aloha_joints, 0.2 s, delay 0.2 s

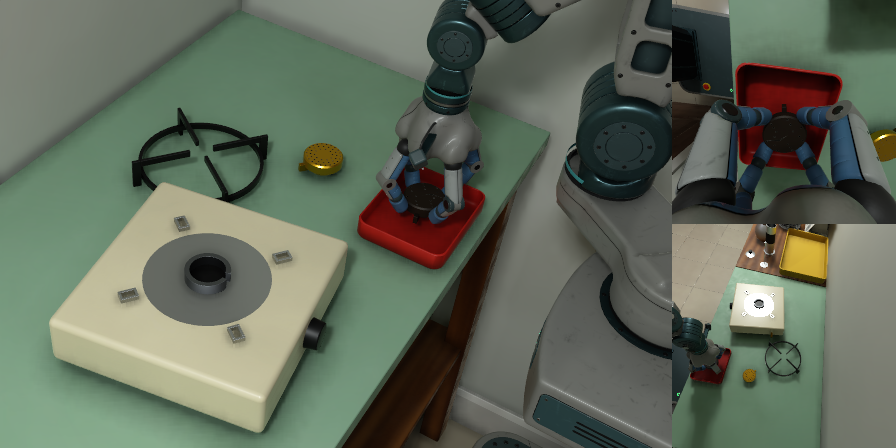R joints 36 -52 -6 147 0 40 52, 403 -42 47, 0 -1 -100, 81 -59 0, 51, tips 0 -35 156, 36 0 157, 0 36 157, -35 0 157. Torso joints 531. Camera 62 938 912, 32 -67 -67, -85 -51 10
[0.635, -0.908, -0.102, 2.558, 0.007, 0.690, 0.900, 0.32, 0.000, -0.035, 0.156, 0.036, 0.000, 0.157, 0.000, 0.036, 0.157, -0.035, 0.000, 0.157, 0.531]

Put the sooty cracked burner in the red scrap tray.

[0.699, -0.995, -0.002, 2.549, 0.005, 0.596, 0.925, 0.24, 0.000, -0.033, 0.155, 0.032, 0.000, 0.155, 0.000, 0.032, 0.156, -0.031, 0.000, 0.155, 0.532]
